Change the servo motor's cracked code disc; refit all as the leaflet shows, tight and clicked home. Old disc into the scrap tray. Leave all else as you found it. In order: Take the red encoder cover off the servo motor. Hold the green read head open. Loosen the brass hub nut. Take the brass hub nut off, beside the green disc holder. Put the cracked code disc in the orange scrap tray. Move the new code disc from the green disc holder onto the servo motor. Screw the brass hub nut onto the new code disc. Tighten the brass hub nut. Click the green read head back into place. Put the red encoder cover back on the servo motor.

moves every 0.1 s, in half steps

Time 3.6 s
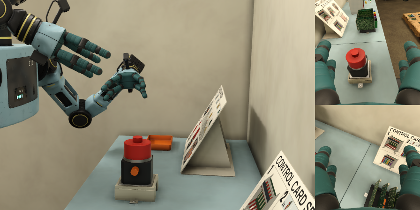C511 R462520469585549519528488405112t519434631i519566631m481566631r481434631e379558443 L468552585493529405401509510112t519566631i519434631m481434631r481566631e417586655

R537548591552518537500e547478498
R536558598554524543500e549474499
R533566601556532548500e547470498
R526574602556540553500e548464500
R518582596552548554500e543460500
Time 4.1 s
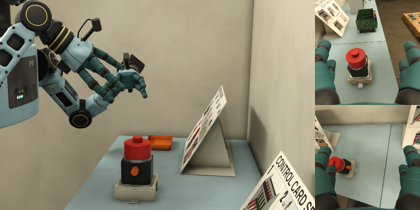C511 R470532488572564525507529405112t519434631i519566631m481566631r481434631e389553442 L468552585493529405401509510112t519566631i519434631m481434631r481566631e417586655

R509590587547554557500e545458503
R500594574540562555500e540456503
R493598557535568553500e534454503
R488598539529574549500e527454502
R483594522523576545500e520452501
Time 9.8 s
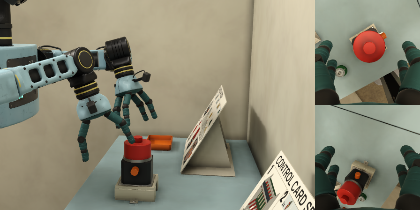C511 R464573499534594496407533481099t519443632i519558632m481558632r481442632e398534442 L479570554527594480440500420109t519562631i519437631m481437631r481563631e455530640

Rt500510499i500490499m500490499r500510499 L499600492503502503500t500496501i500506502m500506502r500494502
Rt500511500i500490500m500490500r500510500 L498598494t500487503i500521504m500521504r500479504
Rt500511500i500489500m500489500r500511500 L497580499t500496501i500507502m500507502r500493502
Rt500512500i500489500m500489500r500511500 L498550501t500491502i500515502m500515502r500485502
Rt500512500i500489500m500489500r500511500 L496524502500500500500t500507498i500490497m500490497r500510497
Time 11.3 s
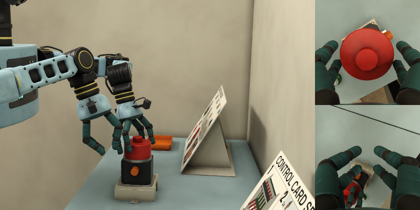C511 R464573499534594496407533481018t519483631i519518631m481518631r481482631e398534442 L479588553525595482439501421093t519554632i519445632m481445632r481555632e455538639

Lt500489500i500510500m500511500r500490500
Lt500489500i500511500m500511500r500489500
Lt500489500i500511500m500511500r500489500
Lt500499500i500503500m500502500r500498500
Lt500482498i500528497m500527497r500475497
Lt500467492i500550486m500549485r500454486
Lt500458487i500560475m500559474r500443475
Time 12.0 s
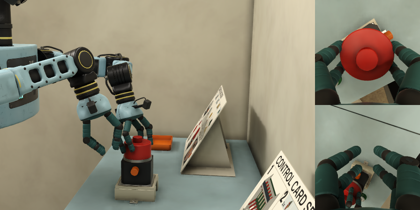C511 R464573499534594496407533481019t519482631i519518631m481518631r481482631e398534442 L479588553525595482439501421069t519542631i519456632m481458632r481541632e455538639

hold
Lr500445476
Li500559475
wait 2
L499490503
L499484503
L499476503
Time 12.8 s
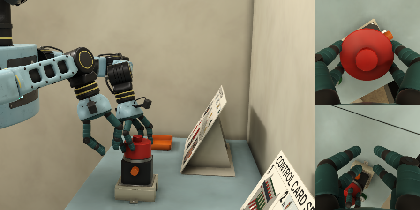C511 R464574499534594496407533481019t519482631i519518631m481518631r481482631e398534442 L479588553524595482439501421068t519541631i519457631m481458631r481540631e455538638

L497472503
L498472501
L498474501
L498480501
hold
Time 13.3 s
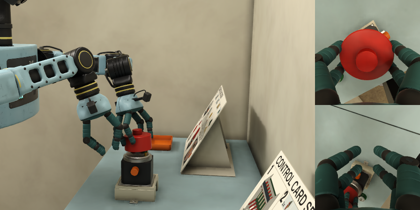C511 R464574499534594496407533481019t519482631i519518631m481518631r481482631e398534442 L479583553525595482439501421067t520540631i519457631m481458631r481539631e455536638

hold
hold
hold
L499474503
R500498504501504502500 L499452507
R506498521506518504500 L504446526500494500500
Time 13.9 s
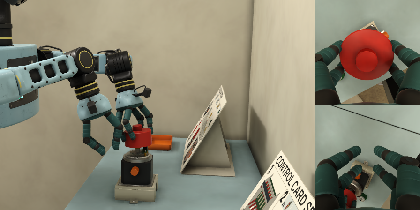C511 R464573499534594496407532482019t519482631i519518631m481518631r481482631e398534442 L479578553525595482439501421067t520540631i519457631m481458631r481539631e455534638

R518498544512536508500 L508458551501486502500
R537500576521564515500 L519476589501476502500
R553502604528590521500 L528488622501468502500
R564504621530608525500 L534496646501462502500
R565504627527618528500 L534498659501458502500
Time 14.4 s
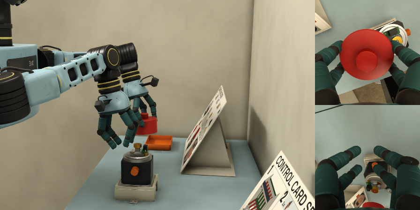C511 R471574513522598497406521528019t519482631i519518631m481518631r481482631e416535453 L483574570527595486452500412067t520540631i519457631m481458631r481539631e451532651

R564506625522624528500 L534498663501456502500
R561508622518626527500 L532500664502456499500
R560512620511628528500 L531508660502456499500t498461488i501559475m501558474r501445476
R558514615507626527500 L530522654502458499500i501559475m501558474r501445476
R551514604502614527500 L528550638502462499500i501559475m501558474r501445476
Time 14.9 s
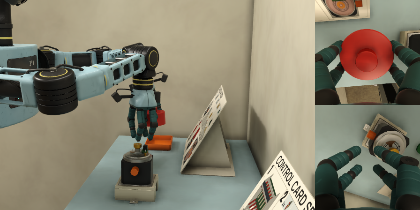C511 R485576540496600499468499595019t519482631i519518631m481518631r481482631e436535481 L491576605530595495483500401067t520540631i519457631m481458631r481539631e437534671

R541514589498600522500 L524580618501468497500i501559475m501558474r501445476
R528520564496572517500 L515614580501476497500i501559475m501558474r502445476e461522531
R516526539497548510500 L509636548i502559475m502558474r502445476
R507522517500526504500 L502650521i502559475m502558474r502445476
L498652505i502559475m502558474r502445476
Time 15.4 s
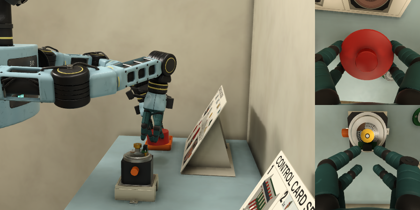C511 R490581551485599501510500600019t519482631i519518631m481518631r481482631e441536499 L495600619531595499496500400067t520540631i519457631m481458631r481539631e429538678

L495632498i502559475m502558474r502445476
L495604498i502559475m502558474r502445476
L497570497i502559475m502558474r502445476
L497546497i502559475m502558474r502445476
L497526497i502559475m502558474r502445476
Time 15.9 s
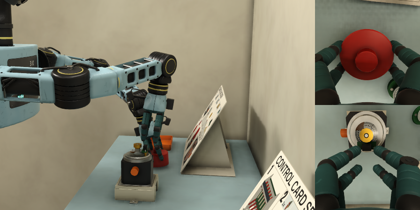C511 R490581552486599502510500599019t519482631i519518631m481518631r481482631e441536500 L494618620531595499496500400067t520540631i519457631m481458631r481539631e430545676

Li502559475m502558474r502445476
Li502559475m502558474r502446476
Li502559475m502558474r502446476
Li502559475m502558474r502446476
L497506497i502559475m502558474r502446476
Li502559475m502558474r502446476
Li502559475m502558474r502446476
R498498496 Li502559475m502558474r502446476
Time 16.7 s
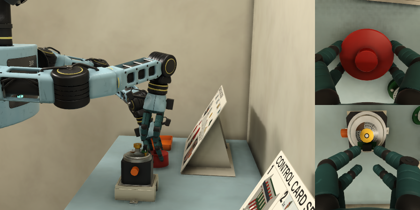C511 R490581551486599502510500599019t519482631i519518631m481518631r481482631e441536500 L494618619531595499496501400067t520540631i519457631m481458631r481539631e430545676

Li502559475m502558474r502446476
Li502559475m502558474r502446476
Li502559475m502558474r502446476
Li502559475m502558474r502446476
Li502559475m502558474r502446476
Li502559475m502558474r502446476
R497508499 Lt499479497i502533494m502533494r502469494
R497524499 Lt500501500i500501500m500501500r500501500
R497538499500498500500 L497504497t500502500i500498500m500498500r500502500
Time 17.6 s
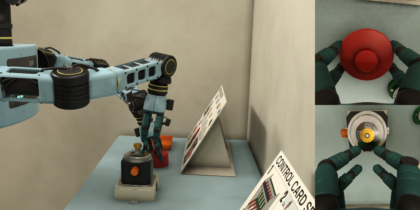C511 R490582551486599502510500599019t519482631i519518631m481518631r481482631e441537499 L494618619531595499496500400069t520541631i519456631m481457631r481540631e430545676

R497542499 L497502497t500504500i500496500m500496500r500504500
R497536499 L497498497t500510500i500490500m500490500r500511500
R497526499 Lt499514500i500487500m500487500r500515500
R497516497 L497494497t499510500i500490500m500491500r500512500
L497494499t499504500i500498500m500497500r500505500
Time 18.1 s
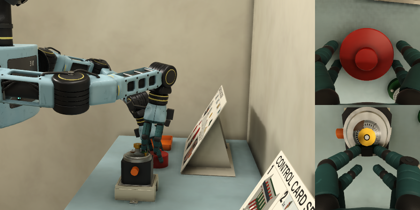C511 R490589551486599502509500600019t519482631i519518631m481518631r481482631e440540499 L494619619531595499496500400095t519555631i519444632m481445631r481554631e430545676

R497504497
hold
L499498498
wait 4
L498498496
L500498494
hold
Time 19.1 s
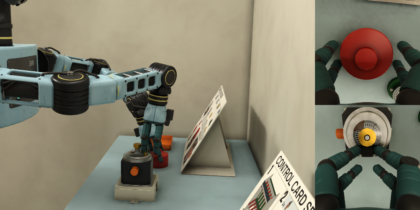C511 R490589551486599502509500600019t519483631i519518631m481518631r481482631e440540499 L494618619531595499496500400093t519555631i519445632m481446631r481555631e430545676

Ri500500499
hold
hold
R499502498t500505500i500496500m500494500r500506500 L497476499
R499500498 L497452499
L497424499504510500500
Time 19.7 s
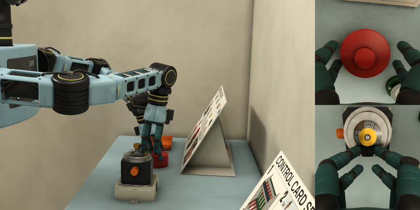C511 R490589551485599501509500600016t519484631i519517631m481514631r481486631e440540500 L494615619531595499496500400093t519555631i519445632m481446631r481555631e430544676

Rt500500499i500501500m500494500r500506500 L500408500509526501500
Rm500494500r500506500 L499406498518554501500
Rm500494500r500506500 L500412500525580503500
Rm500494500r500506500 L499416498532600504500
Rt500513495i500479491m500481489r500519489 L499418498535610505500e509466496
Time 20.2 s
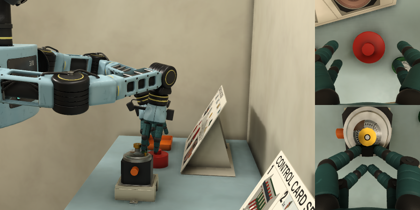C511 R490589551486599502509500600017t519484631i519518631m481507632r481493632e440540500 L494598619530595499459512409093t519555631i519445632m481446631r481555631e429539678

Rt500526486i500461476m500465472r500535472 L499420498535614505500
Rt500534477i500453461m500457455r500543455 L499424498532610504500
R499500498i500455462m500458457r500542457 L499438498525592503500
Rt500532479 L499454498519568503500
Ri500455462 L497472499512542502500
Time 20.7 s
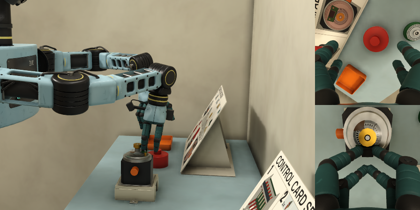C511 R490589551486599502509499600010t519487629i519514630m481504630r481496630e440540499 L494584619527596499411524460093t519555631i519445632m481446631r481555631e430534678

hold
hold
hold
hold
R499492498 L499500498t500493501i500504500m500505500r500495500
R499482498 Lt500487501i500510500m500511500r500489500
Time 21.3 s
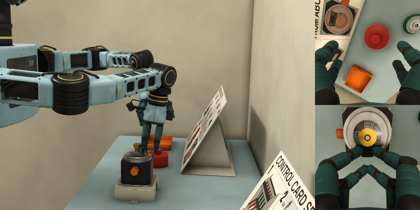C511 R490589551486599502509499600010t519487629i519514630m481504630r481496630e440540499 L494582619526597499408524469092t519554631i519446632m481446631r481554631e430533677

R499474498 Lt500488500i500510500m500511500r500489500
R499466498 Lt500490500i500510500m500511500r500489500
R499460498 Lt500490499i500510499m500511499r500489499
R496470500t499528484i500459469m500462466r500538466 Lt500489500i500510500m500511500r500489500
Rt499523488i500465477m500468474r500532474 Lt500489500i500511500m500512500r500488500
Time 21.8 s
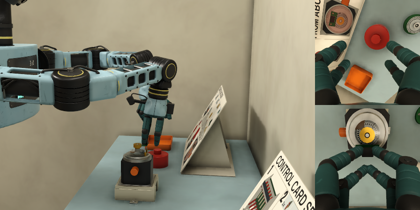C511 R490584551486599502509500600010t519487629i519514630m481504630r481496630e440537500 L495582619526597499408524469063t519538631i519459631m481461631r481540631e430533677

R497490499t499518492i500472484m500475482r500526482 Lt500488500i500512500m500512500r500488500
Rt500515494i500476488m500478486r500522486 Lt500495500i500512500m500511500r500488500
Lt500494500i500507500m500505500r500495500
Li500506500m500505500r500495500
Lt500496499i500505499m500505499r500495499
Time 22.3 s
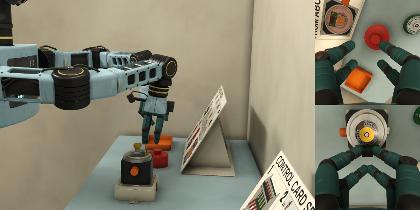C511 R490583551486599502510500600012t519486630i519514630m481505630r481495630e441537500 L495583619526597499408524469035t519525631i519473632m481474631r481526631e430533677

Lt500490497i500515496m500515496r500485496
R496496495 L498498494t499500500i500502500m500501500r500499500
R494484490499500498500 L494496479503510501500t500502501
R490472480498500496500 L490494454506522504500
R482472456499500492500 L483490421510540509500
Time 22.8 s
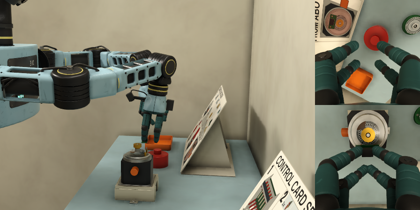C511 R490581551486599501509500600012t519486630i519514630m481505630r481495630e440536498 L494582617525597499407524473029t519523631i519478631m481478631r481522631e432533676

R472480427499500487500 L479488390513554512500
R462490397498500484500 L475488365515566515500i500499500m500499500
R452494373499500481500t500520491i499471484m500473481r500527481 L473486353515572515500
R447496360498500479500t500523488i499467479m500469476r500531476 L471486350513576516500e576486385
R443496355497500477500t500526485i499463474m500465471r500535471 L471486350511576517500e567482378
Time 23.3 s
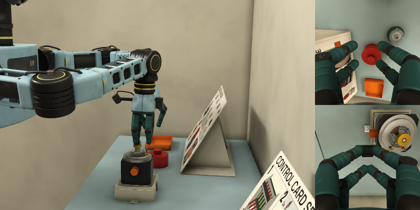C511 R484578534497600500509500600011t519486630i519514630m481505630r481495630e433537475 L491581595516599500402516512030t519523631i519477631m481477631r481523631e446532659

R443496355495500476500t500529482i499459469m500462466r500538466e405500368 L470488348507576517500e559484368
R443496355495500478500t500531480i499456464m500459461r500540461 L471490350505574517500e548490364
R444494358495500478500t500532479i499455461m500458458r500541458 L472490362504568516500e535496373
R448496368496500480500 L475494381503560512500
R456496393498500484500r500541458 L480504413499544509500
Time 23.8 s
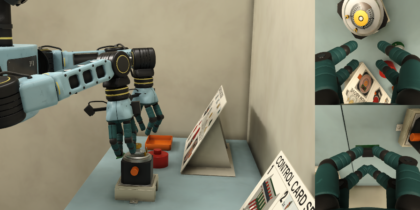C511 R473578502515599498510500600010t519487629i519514630m481505630r481496630e412536450 L485578563503600501422502562031t519523631i519476631m481477631r481523631e456529634

R468496420497500488500 L486514443498528505500
R479498454t500530481i499456465m500460462r500540462 L494516474499514503500
Rt500525486i499462474m500465471r500535471 L499510492
Rt500520490i499468481m500471479r500529479
Rt500515494i499476488m500478486r500521486
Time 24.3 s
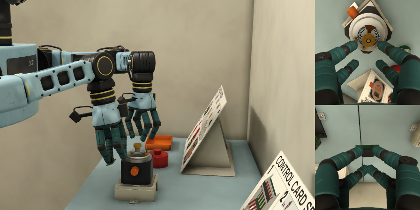C511 R469577492520598497509501600011t519487629i519514630m481505630r481496630e401536444 L483580555500600500430500572031t519523631i519476631m481477631r481523631e457531627

R498498501i499476488
Ri499475488r500522486
Ri499476488
Ri499476488
R500498504i499475487 L497498508
R499498507i499475487
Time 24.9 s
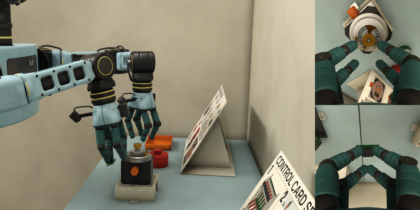C511 R470577492520598497510501600012t519486630i519514630m481505630r481495630e401536444 L483580555500600500430500572031t519523631i519476631m481477631r481523631e457531627

Ri498475487
Ri498475487
Ri498475487
Ri498475487
Ri498475487
Ri498475487 L499506503
Ri498475487 L499522503
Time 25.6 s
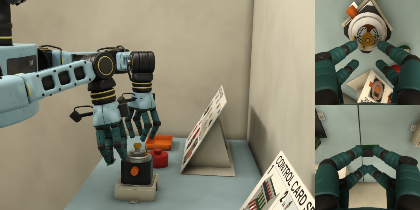C511 R470577492520598497510501600012t519486630i519514630m481505630r481495630e402536444 L483581555500600500430500572031t519523631i519476631m481477631r481523631e457531627

Ri498475487 L497534503
Ri498475487 L497540503
Ri498475487 L496534502
Ri498475487
R498498501i498475487
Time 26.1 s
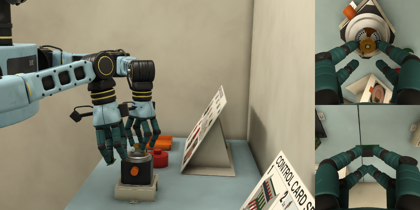C511 R470577492520598497510501600012t519486630i519514630m481505630r481495630e402536444 L483587555500600500430500572031t519523631i519476631m481477631r481523631e457534628

Ri498475487 L497502503
Ri498476487
Ri498476488
Ri498475488 Lt500496500i500504500m500504500r500496500
Ri498475488 Lt500494500i500506500m500505500r500495500
Ri498475487 L499498503500496500500m500505500r500495500
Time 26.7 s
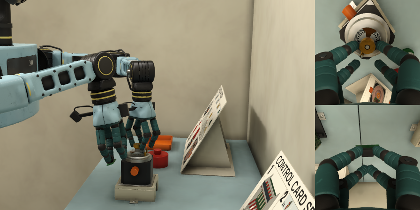C511 R470577492520598497510501600012t519487630i519515631m481505630r481495630e402536444 L483587556500600500430500572023t519519631i519480631m481480631r481520631e457534628

Ri498475487 Lt500494500i500506500m500505500r500495500
Ri498475487 L499498503500494500500t500499500i500501500m500505500r500495500
Ri497475487 L496500502500494500500t500496499i500505499m500503499r500497499
Ri497475487 L497500503498492501500t500490496i500514495m500511496r500489496
Ri497475487 L497500503498488501500t500484493i500523490m500519491r500481491
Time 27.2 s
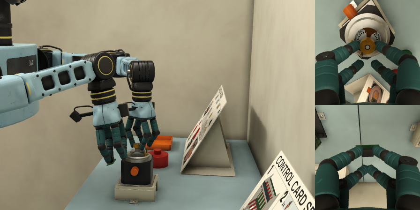C511 R470577492520598497510501600012t519487630i519515630m481505630r481495630e402536444 L483588556500600500427500568019t519518631i519482631m481488629r481512629e457534628

Ri497475487 L497500503500482500500t500483492i500525488m500520490r500480490
Ri497475487 L495498504500472500500t500482493i500526488m500515492r500485492
Ri497475487 L493498505500458500500m500512494r500488494
Ri497475487 L490498506499432498500
Ri497475487 L483498507499404498500
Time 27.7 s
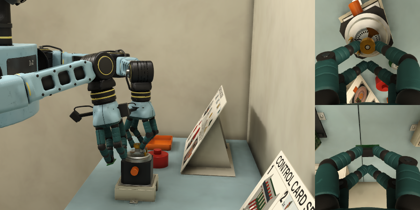C511 R470577492520598497510501600012t519487630i519515630m481505630r481495630e402536444 L482588556500600500411500545017t519517631i519483631m481494627r481505627e457534629

Ri497475487 L479498506500378500500
Ri497475487 L477498503500362500500
Ri497475487 L476498499500352500500
Ri497475487 L476498495500348500500
Ri497475487 L479498491500348500500
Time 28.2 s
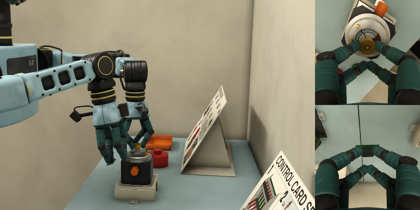C511 R470577492520598497510501600012t519487630i519515630m481505630r481495630e402536444 L478588556500600500412500453017t519516631i519483631m481494627r481505627e456535630

Ri497475487 L481498486500348500500
Ri497475487 L485498485500348500500
Ri497475487 L490498480499346498500
Ri497475487 L494498479499346498500
Ri497475487 L498498479499346498500
